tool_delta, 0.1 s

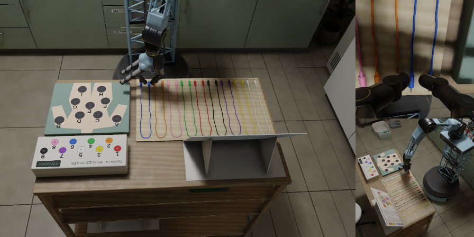R -74 1114 1061, -10 99 0, -99 -10 -7, 12, tips 0 -19 176, 30 125 157, 0 16 178, -30 124 158. Base. Camera 1970, 5 80 60, 100 -6 0

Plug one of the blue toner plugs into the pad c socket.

R499498506499501500501t500501499i500500500m500500500r500501499 B500500500
